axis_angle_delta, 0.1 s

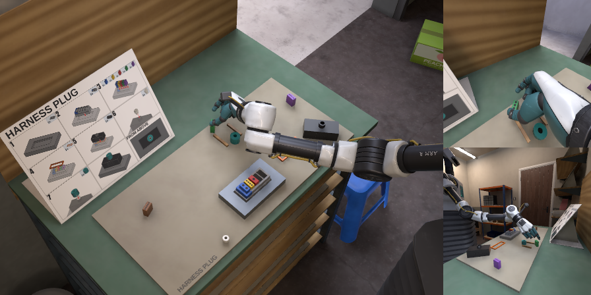R 592 -588 75, 63 -8 -77, -12 -99 0, 25, tips 15 19 124, 15 75 126, 6 43 74, -10 40 66, -22 39 59. Base. Camera 589 401 1247, -1 -60 -80, -100 1 1

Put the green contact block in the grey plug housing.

position: 0.1 0.0 -0.5; gripper: 2.6; thumb: 0.0 0.0 0.0; index: 0.0 0.0 0.0; middle: 0.0 0.0 0.0; ring: 0.0 0.0 0.0; little: 0.0 0.0 0.0
base: 0.0 0.0 0.0
